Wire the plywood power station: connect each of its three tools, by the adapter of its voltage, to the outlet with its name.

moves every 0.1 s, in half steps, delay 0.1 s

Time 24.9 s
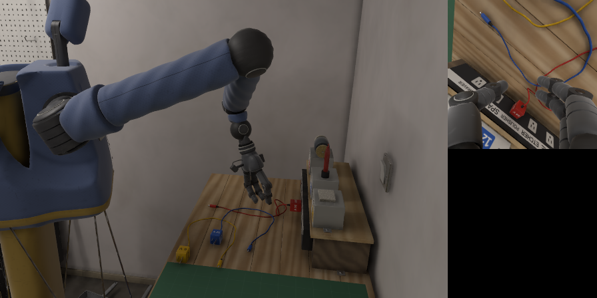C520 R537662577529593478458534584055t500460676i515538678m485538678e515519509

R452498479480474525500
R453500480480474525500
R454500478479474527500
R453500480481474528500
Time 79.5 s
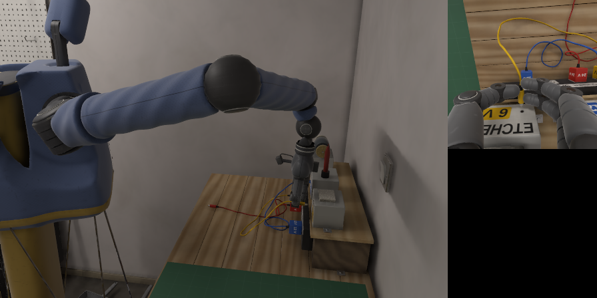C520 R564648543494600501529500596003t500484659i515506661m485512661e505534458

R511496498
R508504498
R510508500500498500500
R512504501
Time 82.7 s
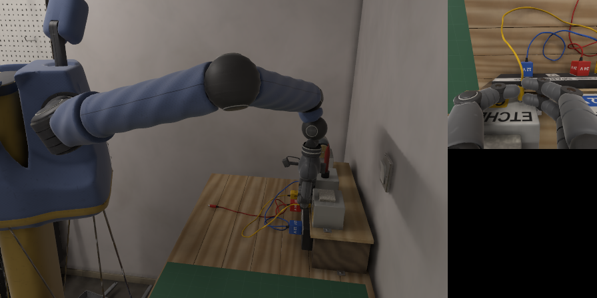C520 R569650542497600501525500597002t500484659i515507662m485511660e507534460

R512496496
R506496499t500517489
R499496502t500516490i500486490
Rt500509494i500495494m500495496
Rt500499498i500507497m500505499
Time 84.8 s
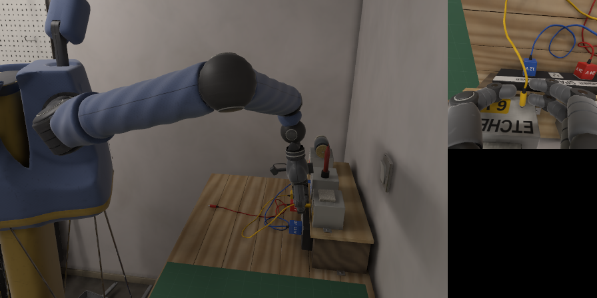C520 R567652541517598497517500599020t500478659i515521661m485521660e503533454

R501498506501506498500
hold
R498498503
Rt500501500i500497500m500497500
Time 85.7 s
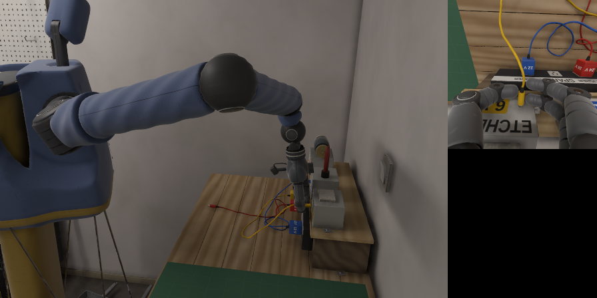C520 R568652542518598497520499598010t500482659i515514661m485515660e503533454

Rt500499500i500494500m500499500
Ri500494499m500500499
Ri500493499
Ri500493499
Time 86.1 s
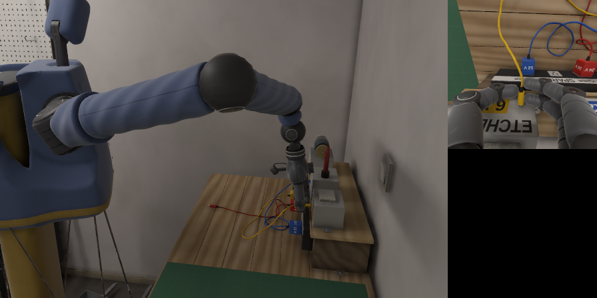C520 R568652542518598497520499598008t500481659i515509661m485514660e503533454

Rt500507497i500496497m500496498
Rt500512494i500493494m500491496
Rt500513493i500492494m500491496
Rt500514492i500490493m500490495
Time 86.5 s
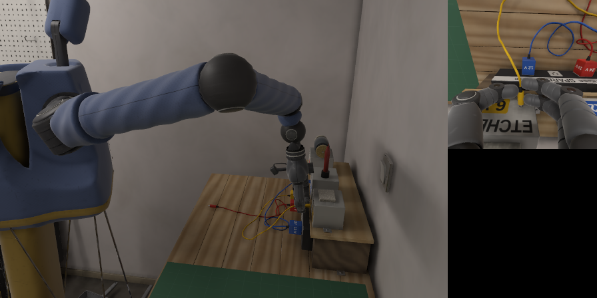C520 R568652542518598497520499598004t500483658i515506660m485512659e503533454

Rt500515491i500489493m500488494
Rt500516491i500488493m500487494
Rt500518489i500486492m500486493
Rt500520487i500485490m500484491
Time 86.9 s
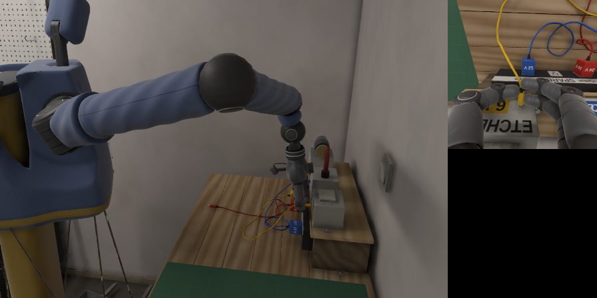C520 R568652542518598497520499598002t500484658i515506659m485512659e503533454

Rt500521487i500484490m500483491
hold
R501494503500500507500
R501492503503502514500
R499490504504504519500
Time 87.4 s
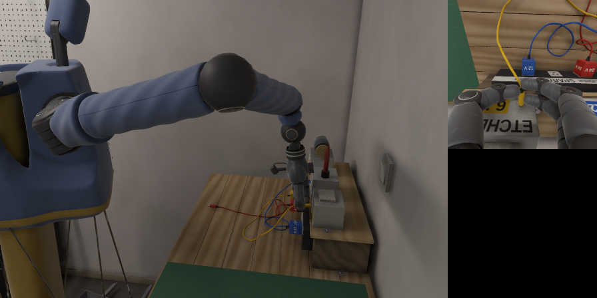C520 R568651542514599497520500598001t500485658i515505659m485512659e503533455

R501490503502504521500
R503492502501502516500
R509494501502500508500
R513496499
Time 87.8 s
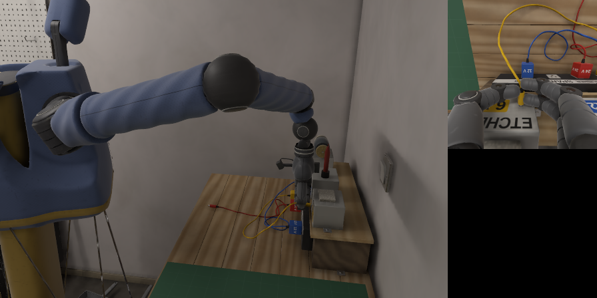C520 R568650542502600499523500597001t500485658i515505659m485512659e505534458

R514498497
hold
hold
hold
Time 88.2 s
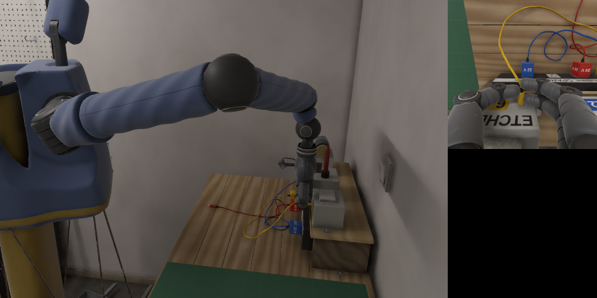C520 R569650542502600500522500597001t500485658i515505659m485512660e505534458

hold
R502496501
Ri500484490
R499496502t500514491i500491494m500489494
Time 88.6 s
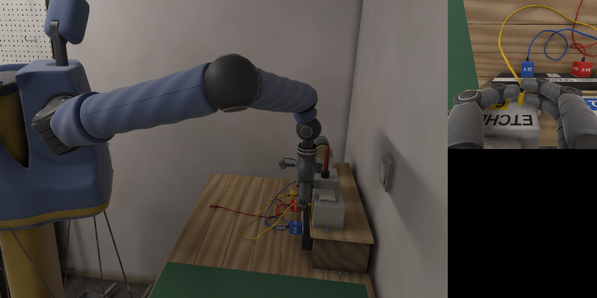C520 R569650542502600500522500597001t500485658i515505660m485512660e505534458

Rt500501498i500506498m500501498e501496503
Rt500492501i500515500m500510500
Rt500491501i500517500m500511500
R499496502t500491501i500514501m500510501
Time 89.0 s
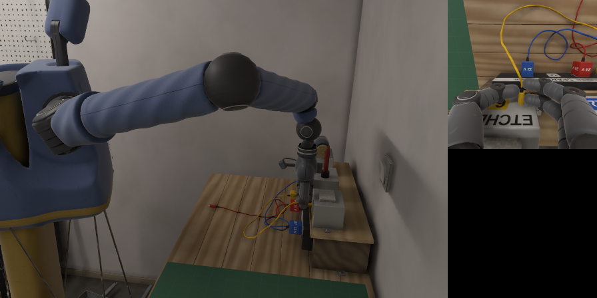C520 R569650542502600500522500597012t500481659i515514659m485517659e505533458

Rt500496500i500506501m500505501
R497496501t500500499
R494494501i500499500
R485488504t500501500
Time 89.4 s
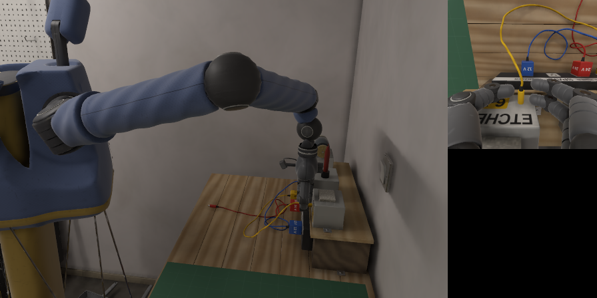C520 R569650542502600500522500597026t500475658i515524660m485523660e505533458

R471478507500496500500t500499500i500500499m500501500
R454468510499490497500i500501500
R444462514500484493500m500499500
R442468523500472483500m500499500
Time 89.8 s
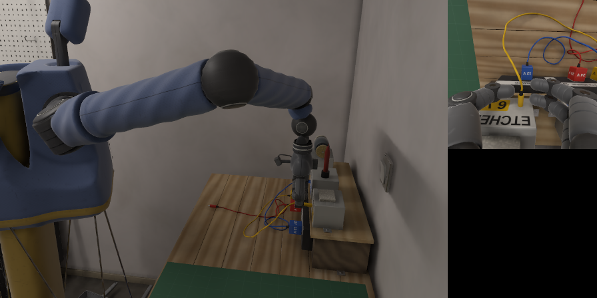C520 R562645543503600500517500598026t500475658i515523660m485524660e502530454

R445478530498462472500e477482477
R449486535498454464500e477484477
R450492541497446462500
R450496543492440465500
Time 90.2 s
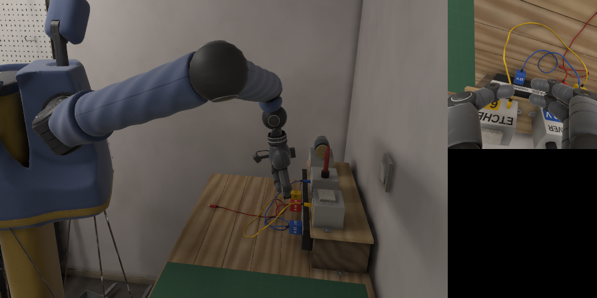C520 R551641550526597503486501599026t500475658i515524660m485523660e497526449

R449500545488438472500
R450502548486438478500e503496509
R449504550483436483500e506492519
R446504550479436485500e512494525
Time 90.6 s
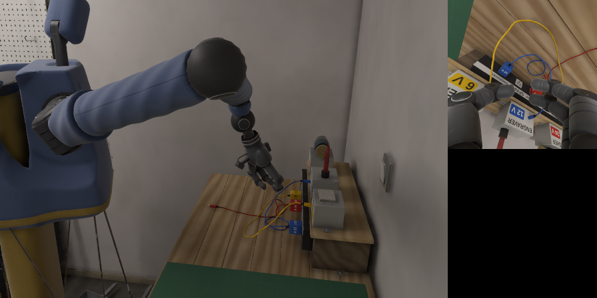C520 R541642560542590510445517581026t500475658i515524660m485523660e498524453

R447506548476436488500e516496530
R449508550477436491500e517498531
R447512551477436491500e519498535
R446514550476436493500e520500541
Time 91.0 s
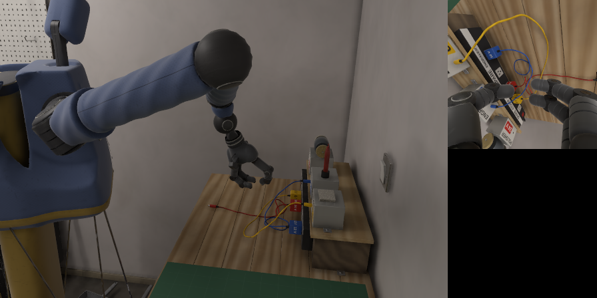C520 R532643569544589514418533547026t500475658i515524660m485523660e501522460

R446516550474436492500e522500545
R449520550477436491500e522506545
R449522550476436493500e524510546
R449524550475434495500e524512546
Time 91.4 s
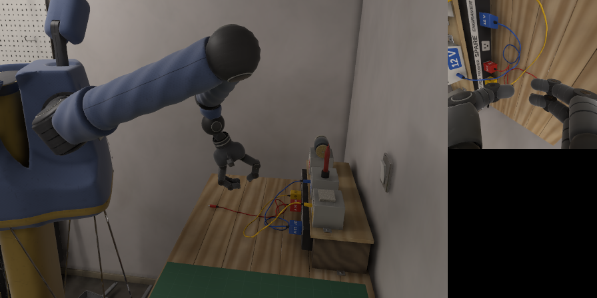C520 R519648581542589519411544490026t500475658i515524660m485523660e508520476

R449526550476434496500e522512549
R450528551476436500500e523514550
R450530551475436505500e523518555
R454530549475438512500e520516553
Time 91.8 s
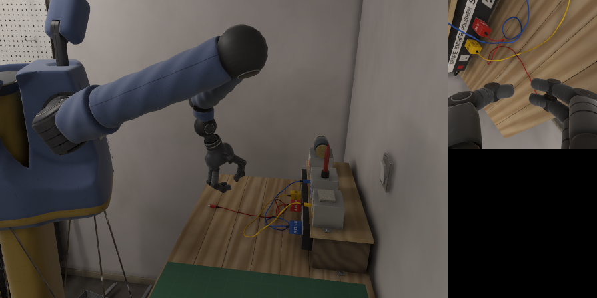C520 R508655592534592520429538441026t500475658i515524660m485523660e513522490

R459528545472440519500e518514554
R462530541472444527500e517514563
R465534539472450529500
R473542532477462523500
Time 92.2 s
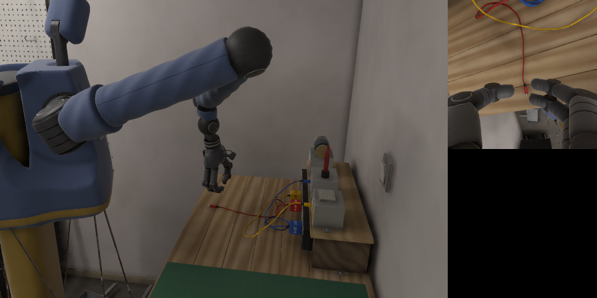C520 R499663601512599510458514410026t500475658i515524660m485523660e517524507

R480552522484474516500
R488550511492486509500
R496538502
R497524501
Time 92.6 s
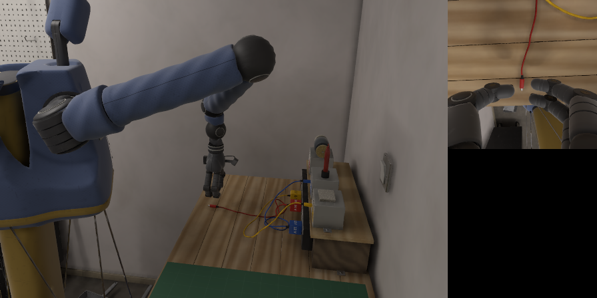C520 R496673605500600500474500404026t500475658i515524660m485523660e521531517

R497514501500500500500
hold
R498500503
hold
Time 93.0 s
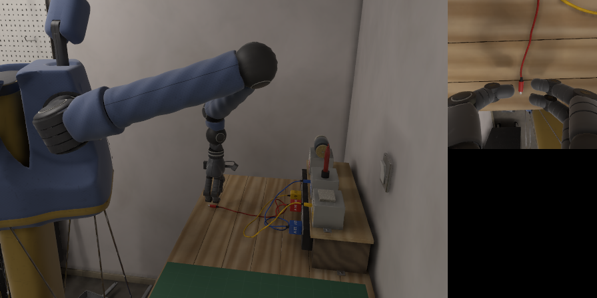C520 R496676605500600500474500403026t500475658i515524660m485523660e521533517

hold
hold
hold
R497498501
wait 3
R499512502e504508498
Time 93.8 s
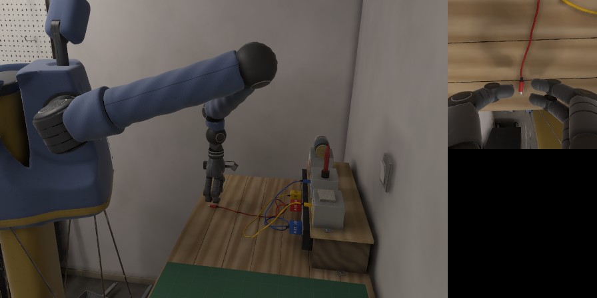C520 R496676605500600500474500404026t500475658i515524660m485523660e521533517

R499526502e508520503
R498532503500500500500e509528504
R498530503e509524501
R497528501
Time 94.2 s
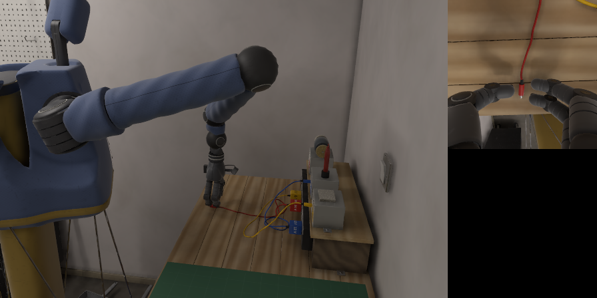C520 R496682605500600500474500404026t500475658i515524660m485523660e523538519

R497524501
R499518502
R499512502
hold
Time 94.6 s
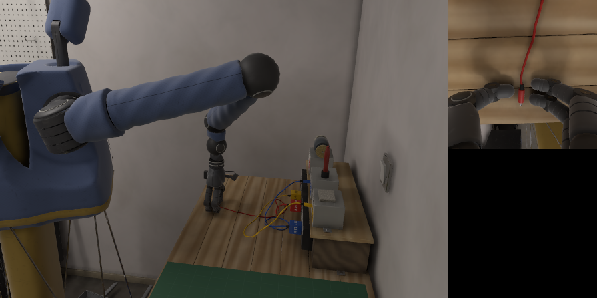C520 R496687605500600500474500404026t500475658i515524660m485523660e524541520

Rt500505501i500496501m500496501
hold
Ri500496501m500496501
Rt500503500i500496500m500495500
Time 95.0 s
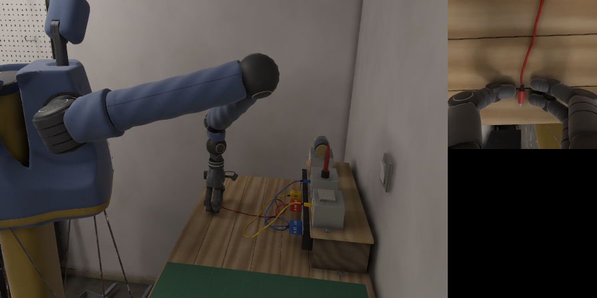C520 R496687605500600500474500404019t500479658i515521660m485520660e524541520

Ri500496500
Rt500502501i500496501m500496501
Rt500503501i500496501m500496501
Rt500503501i500496501m500496501
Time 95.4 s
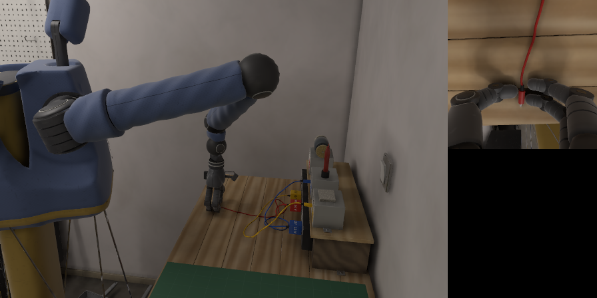C520 R496687605500600500474500404013t500481658i515517659m485516660e524541520

Rt500504500i500496500m500495500
Ri500495500m500495500
Rt500498500m500501500
Ri500496501
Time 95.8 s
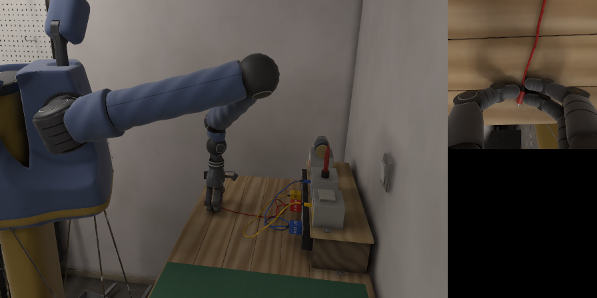C520 R496687605500600500474500404005t500484658i515512659m485512660e524541520

Ri500496501
Rt500499501i500496501
Rt500502500i500501500m500500501
Rt500504500i500500499m500498500
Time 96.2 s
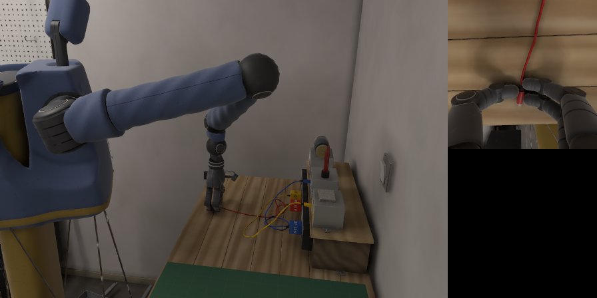C520 R496687605500600500474500404006t500482658i515509659m485513659e524541520

Rt500505499i500499499m500496499
hold
hold
Ri500497499
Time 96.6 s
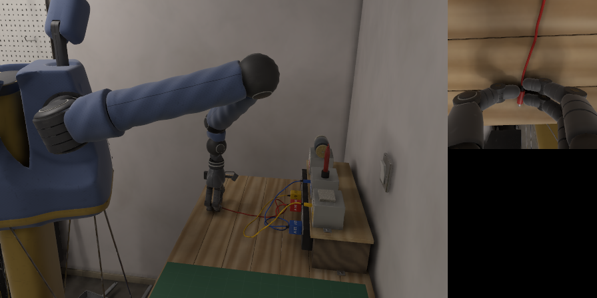C520 R496687605500600500474500404004t500484657i515510659m485512659e524541520

hold
hold
R496496502t500509496i500494497m500493497
R496488502t500515491i500488494m500488494
R497480501t500519488i500485491m500484491
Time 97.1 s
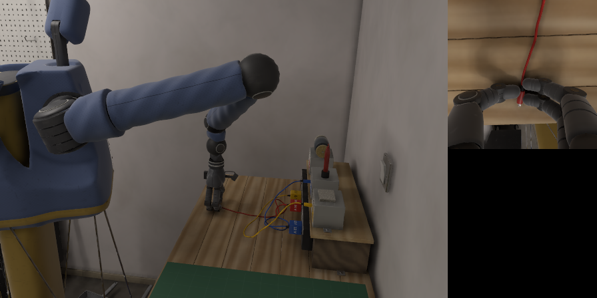C520 R496687605500600500474500404002t500485657i515509659m485511659e524541520

R497470501500504500500t500516491i500487493m500486493
R497456501500510500500t500513493i500489495m500489495
R499444502501516498500i500489494m500488494e488464482
R504440505505522496500i500488494m500488494e487462474
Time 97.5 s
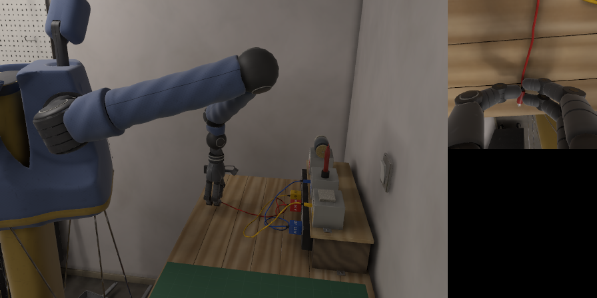C520 R496678605501600501467501406001t500486658i515509660m485511660e522534517

R509444508508530491500t500511494i500490495m500490495
R520458514519538484500t500509495i500492496m500491496
R528476519527544475500t500507497i500494497m500493497
R536484522531548473500t500505498i500495498m500495498
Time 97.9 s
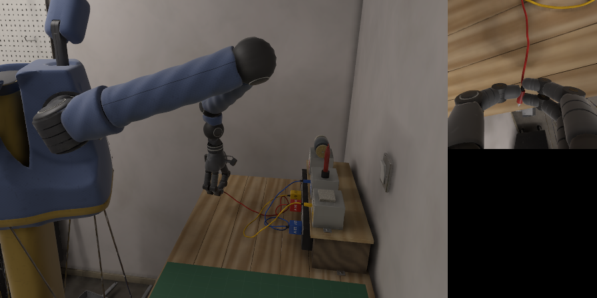C520 R501669608514598512444518419001t500486658i515509660m485511660e520530510

R539484527532552476500t500503499i500497499m500497499e502512487
R544484531530556484500e503510492
R548482533529560493500m500496498e505516496
R552480534529562501500e505514493
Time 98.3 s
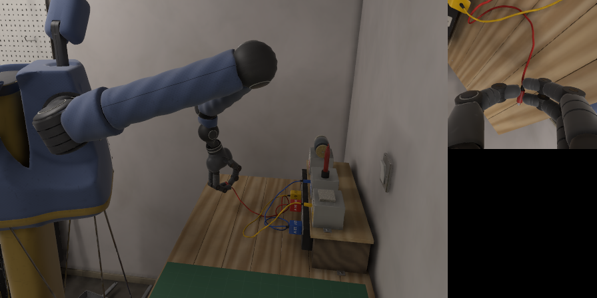C520 R511665614533592523420540456002t500485659i515509661m485511661e520532509

R552482534527560507500e505514493
R552482534525560510500e506514495
R552480534525560513500e506518499
R553480536524560514500e506518499
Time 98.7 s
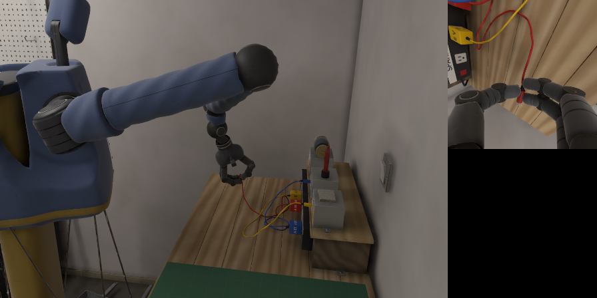C520 R524662622537589525407537504002t500485659i515509661m485511661e521534509

R554480535525560517500e506520499
R554480535525560517500e507520497
R554478535525560517500e507522500
R554480535522560518500e508524506
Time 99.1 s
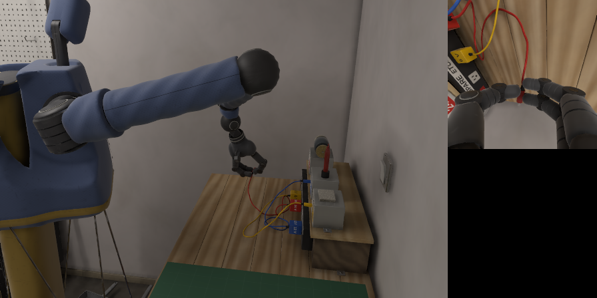C520 R536658629536590525416519551002t500485659i515509661m485511661e522538510

R555478536521560519500e508524510
R554480535518558523500e508524513
R554480535516558526500e507522525
R553478536509558528500
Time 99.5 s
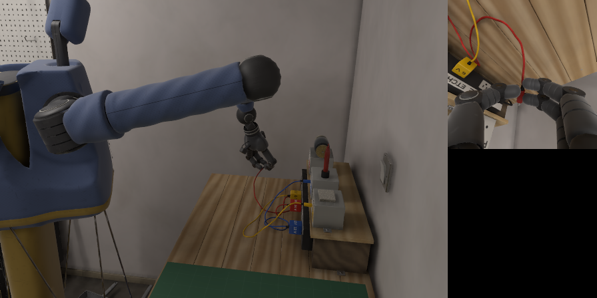C520 R549654636530593522446497584002t500485659i515509661m485511661e524542514

R551480535503558531500
R548482533493554534500e502510582
R546484529485548539500e488478611
R546484525484544537500e478460626
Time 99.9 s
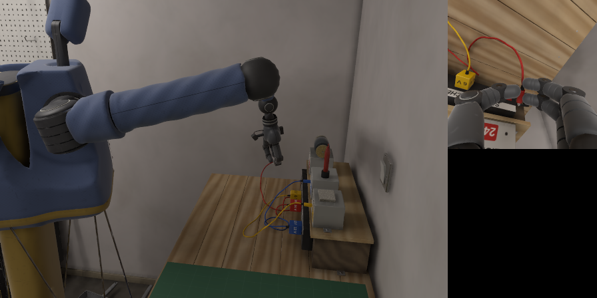C520 R560651643510599510486492599002t500485659i515509661m485511661e523541532

R552484519484538533500e473466627
R560486508490524522500e476482605
R562490499496512509500e485500570
R553494493499504502500
